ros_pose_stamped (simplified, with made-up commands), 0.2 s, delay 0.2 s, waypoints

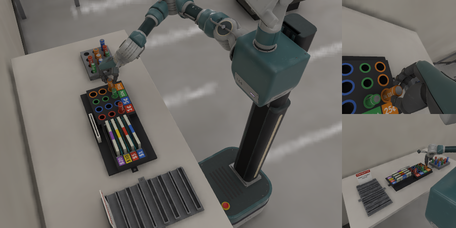R 474 -426 91, 0 0 -100, 64 -77 0, 17, tips 15 30 124, 23 62 125, 6 62 125, -10 43 56, -22 42 51. Base. Camera 784 588 1179, -32 -52 -79, -86 51 1
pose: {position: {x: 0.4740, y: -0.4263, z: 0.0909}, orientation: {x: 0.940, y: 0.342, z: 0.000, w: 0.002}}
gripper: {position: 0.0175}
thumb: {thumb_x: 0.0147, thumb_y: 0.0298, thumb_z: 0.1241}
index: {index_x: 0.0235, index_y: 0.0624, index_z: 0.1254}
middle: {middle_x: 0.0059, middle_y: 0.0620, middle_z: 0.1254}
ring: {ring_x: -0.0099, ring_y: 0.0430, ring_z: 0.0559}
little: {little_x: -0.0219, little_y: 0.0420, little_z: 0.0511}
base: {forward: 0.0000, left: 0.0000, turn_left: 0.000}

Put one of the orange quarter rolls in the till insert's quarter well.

pose: {position: {x: 0.4735, y: -0.4256, z: 0.0794}, orientation: {x: 0.938, y: 0.347, z: -0.001, w: 0.004}}
gripper: {position: 0.0036}
thumb: {thumb_x: 0.0161, thumb_y: 0.0435, thumb_z: 0.1203}
index: {index_x: 0.0224, index_y: 0.0558, index_z: 0.1235}
middle: {middle_x: 0.0058, middle_y: 0.0552, middle_z: 0.1225}
ring: {ring_x: -0.0099, ring_y: 0.0432, ring_z: 0.0557}
little: {little_x: -0.0215, little_y: 0.0421, little_z: 0.0513}
base: {forward: 0.0000, left: 0.0001, turn_left: 0.000}
